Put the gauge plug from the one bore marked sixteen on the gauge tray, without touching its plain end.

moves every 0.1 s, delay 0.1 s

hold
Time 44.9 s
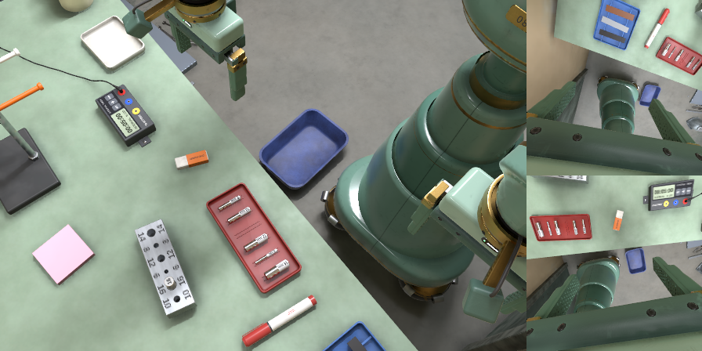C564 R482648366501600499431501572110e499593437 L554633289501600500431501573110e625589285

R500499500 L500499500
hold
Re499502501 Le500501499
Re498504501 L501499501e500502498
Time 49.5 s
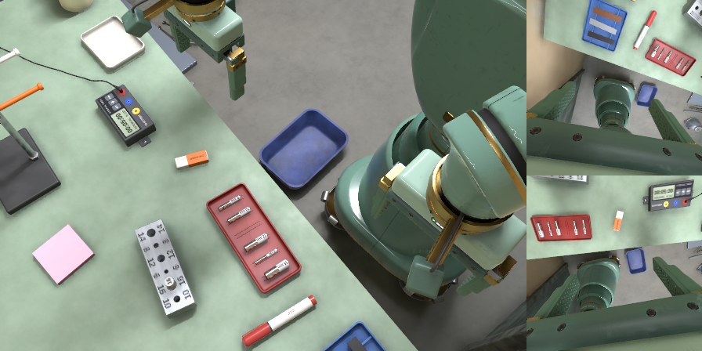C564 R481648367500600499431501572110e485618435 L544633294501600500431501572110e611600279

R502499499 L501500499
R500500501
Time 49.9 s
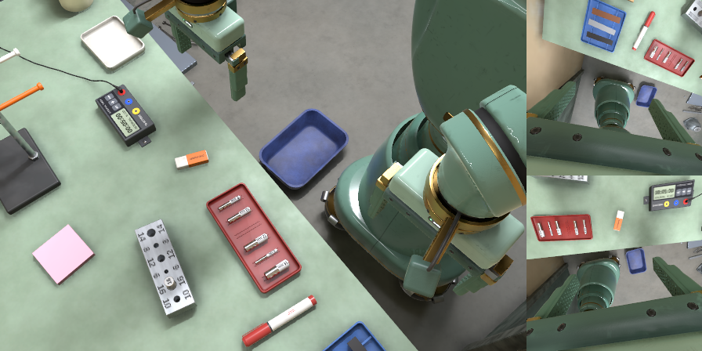C564 R482648366500600500431501572110e485618435 L543633294500600500431500572110e610600279

R499500494499499501460
R497501486496498502460e500501494
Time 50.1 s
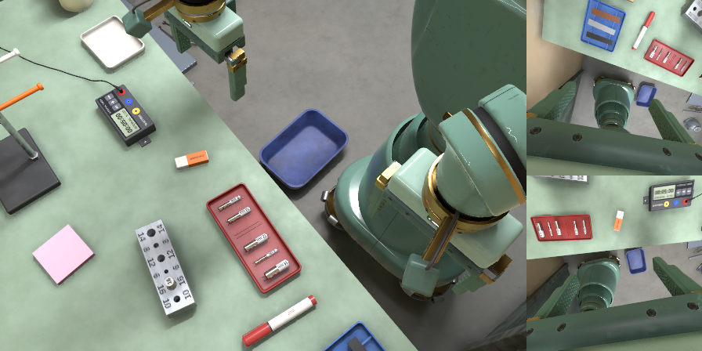C564 R482648366500600499431501572110e485618435 L543633294500600500431500572110e610600279

R493504475493495504460e499507487 L500500500
R489507464490493506464
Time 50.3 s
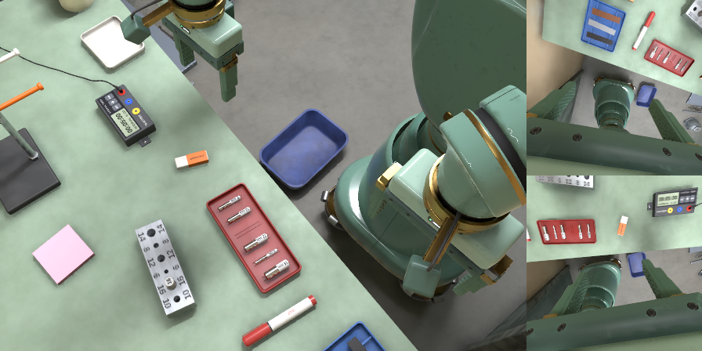C564 R480648362498600495429502570070e485618433 L543633294500600500431500572110e610600279

R487512457489492507500
R487514457488491508500
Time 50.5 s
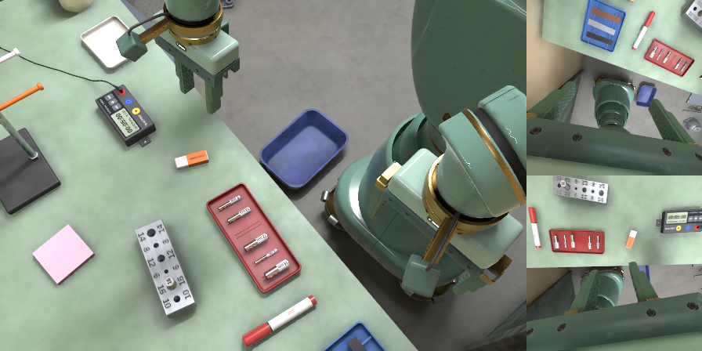C564 R478650353494599488425504566044e484622429 L543633294501600500431500572110e610600279

R488517458487491508500
R488519459487492508500
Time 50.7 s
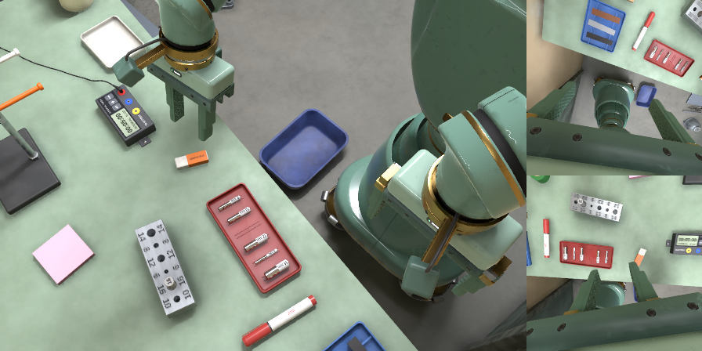C564 R475654343490597478420505560044e485627423 L543633294500600500431500572110e610600279

R488522460488492508500e509536481
R489525461488491508500e512539482
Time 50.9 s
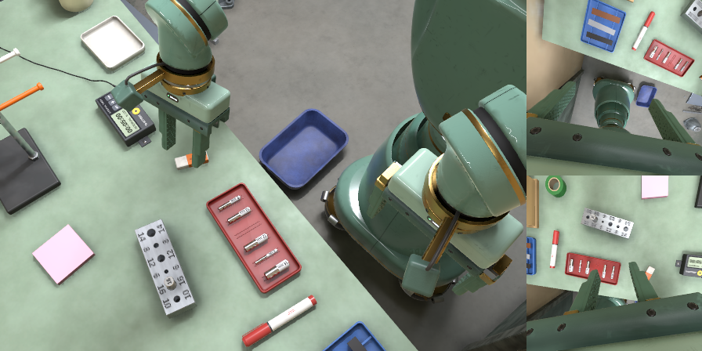C564 R472658334486594469416506554044e486634418 L543633294501600500431501572110e610600279

R489528463487491508500e512538486
R489530464487492508500
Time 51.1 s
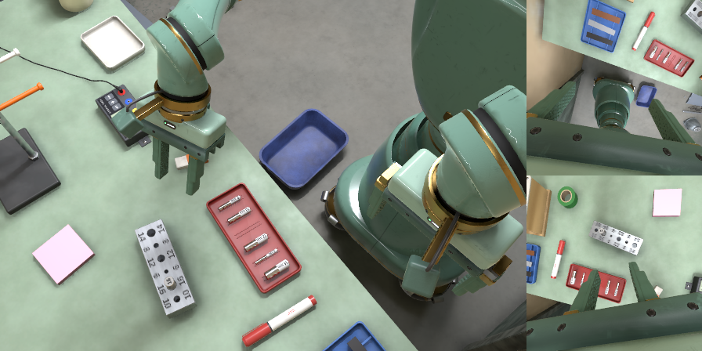C564 R469664326484590460412506548044e488642414 L543633294500600500431500572110e610600279

R490531466487492508500
R491532468487492508500
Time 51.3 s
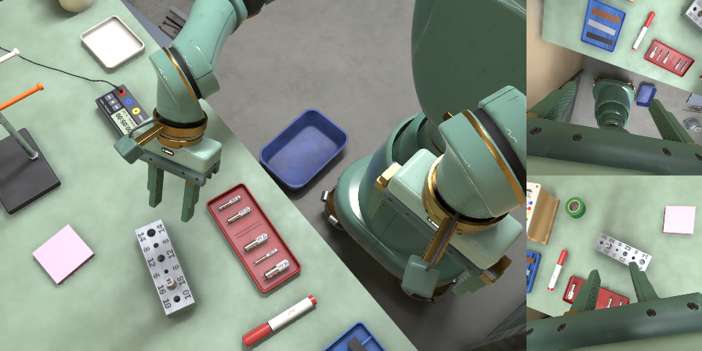C564 R467669320483587453410506544044e491650411 L543633294500600500431500572110e610600279

R492532473488492508500
R494530478490493507500
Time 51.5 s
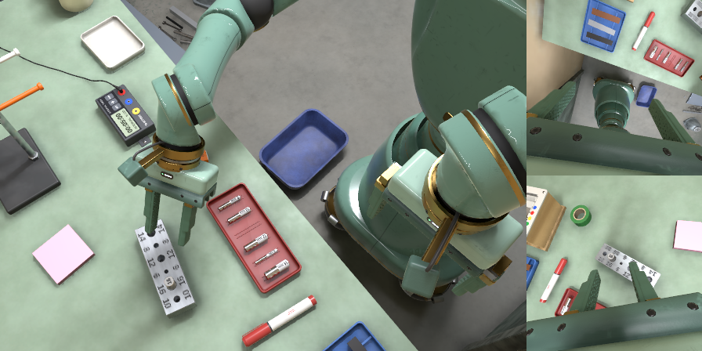C564 R465678311481579442407504536044e494655409 L543633294500600500431500572110e610600279

R496524484491495506500
R497517490493496504500
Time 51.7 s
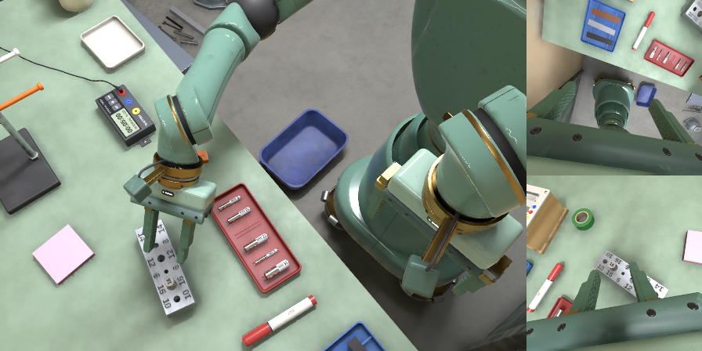C564 R464685306481575436405502531044e496660408 L543633294500600500431500572110e610600279

R499510495
hold
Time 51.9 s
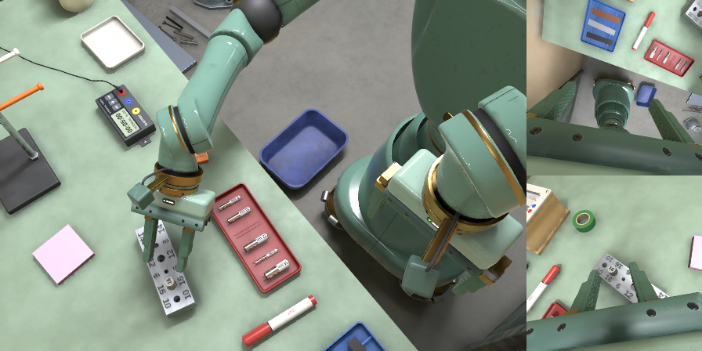C564 R463688305481571433404501528044e497663409 L543633294500600500431500572110e610600279

R500500500499500501500
hold
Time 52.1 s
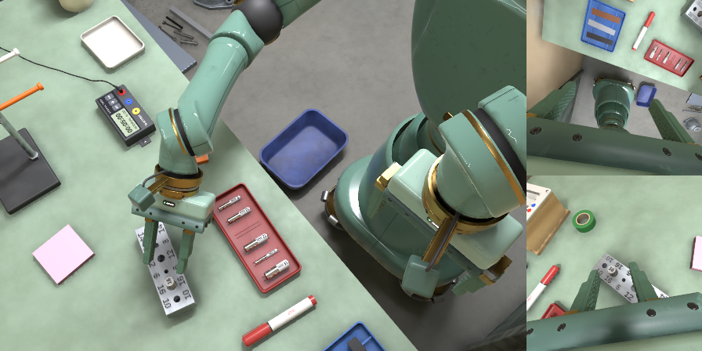C564 R463688304481571432404501528044e498663408 L543633294500600500431500572110e610600279

hold
R502505499
